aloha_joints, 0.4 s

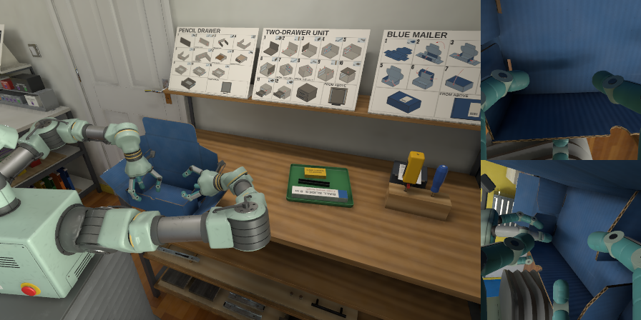R joints 30 99 -44 115 -29 53 -93, 392 -325 107, 37 84 -39, -31 -28 -91, 60, tips 0 -38 147, 34 19 147, -32 19 146. L joints 104 -6 -92 89 -105 99 -12, 392 -149 70, -2 -7 -100, 23 -97 6, 70, tips 0 43 146, 37 -22 147, -37 -22 146. Torso joints 202. Base. Camera -417 -634 738, 84 12 -53, 11 -99 -4
[1.821, -0.106, -1.611, 1.557, -1.833, 1.725, -0.216, 0.49, 0.000, 0.043, 0.146, 0.037, -0.022, 0.147, -0.037, -0.022, 0.146, 0.526, 1.735, -0.766, 2.000, -0.502, 0.919, -1.632, 0.42, 0.000, -0.038, 0.147, 0.034, 0.019, 0.147, -0.032, 0.019, 0.146, 0.202, 0.000, 0.000, 0.000]

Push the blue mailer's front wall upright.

[1.824, -0.107, -1.610, 1.552, -1.831, 1.728, -0.221, 0.48, 0.000, 0.043, 0.146, 0.038, -0.022, 0.147, -0.034, -0.020, 0.147, 0.558, 1.739, -0.847, 2.012, -0.459, 0.885, -1.841, 0.58, 0.000, -0.038, 0.147, 0.055, 0.047, 0.144, -0.032, 0.019, 0.147, 0.202, 0.000, 0.000, 0.000]
